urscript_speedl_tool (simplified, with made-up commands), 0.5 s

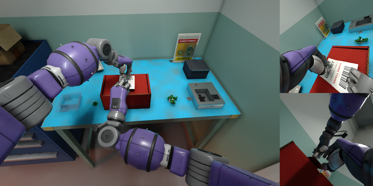R -62 411 415, 31 37 88, -11 -90 42, 16, tips 15 31 124, 24 62 126, 6 62 125, -10 40 66. L -67 433 517, 1 100 2, -61 2 -79, 0, tips 15 -42 124, 24 -49 125, 7 -49 124, -10 -42 57. Base. Head -8 47. Camera 557, 0 73 68, 100 0 0

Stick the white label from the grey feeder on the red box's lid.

right: speedl(in_tool([-0.021, -0.025, -0.046, 0.01, 0.02, 0.00]), a=5)
right: rq_move(191)
right: set_thumb([0.001, -0.005, 0.000])
right: set_index([0.000, 0.006, -0.002])
right: set_middle([0.000, 0.006, 0.000])
right: set_ring([0.000, 0.000, 0.000])
left: speedl(in_tool([0.003, 0.003, -0.009, 0.00, 0.00, 0.00]), a=5)
left: rq_move(255)
left: set_thumb([0.000, 0.000, 0.000])
left: set_index([0.000, 0.000, 0.000])
left: set_middle([0.000, 0.000, 0.000])
left: set_ring([0.000, 0.000, 0.000])
set_base([0.000, 0.000, 0.000])
set_head([0.00, 0.00])
